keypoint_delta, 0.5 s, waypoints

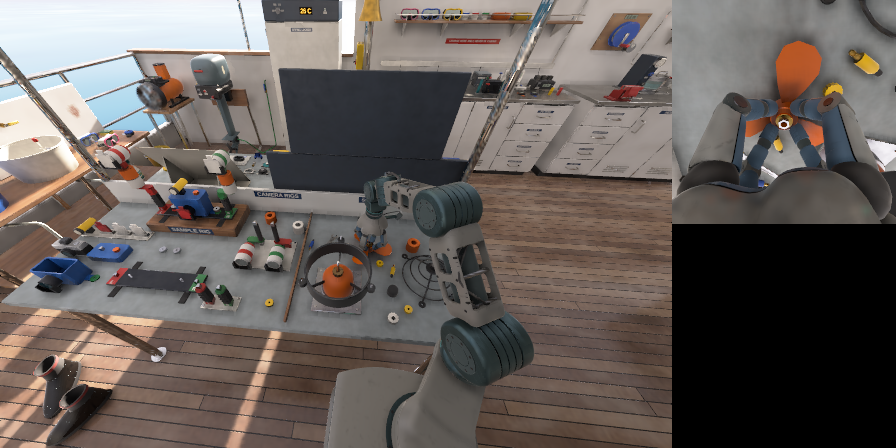R 132 685 576, 0 100 0, -58 0 -81, 30, tips 0 -24 157, 25 0 157, 0 25 157, -24 0 157. Base. Head 9 45. Camera 737, 0 71 71, 100 0 0

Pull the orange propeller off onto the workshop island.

R500513500492500488508500511t500503499i495500498m500495498r505500498 B500500500
